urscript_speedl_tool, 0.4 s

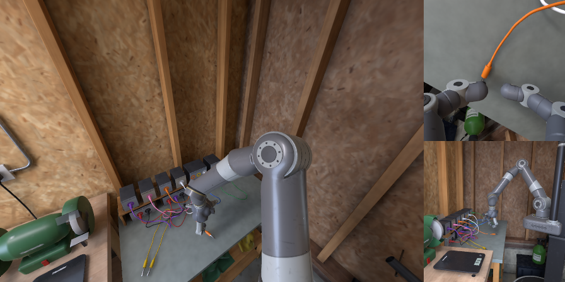R -36 755 441, 10 99 7, 27 -10 96, 16, tips 0 -21 158, 30 124 157, 0 19 160, -30 124 157. Base. Camera 846, 0 50 87, 100 0 0

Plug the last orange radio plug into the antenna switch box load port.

speedl(in_tool([0.012, -0.014, 0.072, 0.04, -0.02, 0.45]), a=5)
rq_move(228)
set_thumb([0.000, 0.000, 0.000])
set_index([0.000, 0.000, 0.000])
set_middle([0.000, 0.000, 0.000])
set_ring([0.000, 0.000, 0.000])
set_base([0.000, 0.000, 0.000])
